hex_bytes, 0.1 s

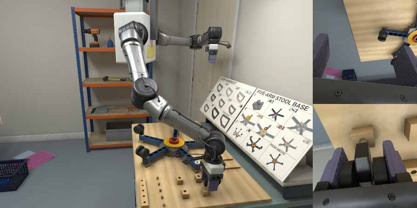R 211 514 637, -4 100 -1, -14 0 99, 49. L 367 94 1303, 0 100 0, -20 0 -98, 94. Base. Camera 1406, 0 29 96, 100 -1 0

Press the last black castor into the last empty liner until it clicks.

7FD82D7027FE7FD852940800800800800800800000800800800
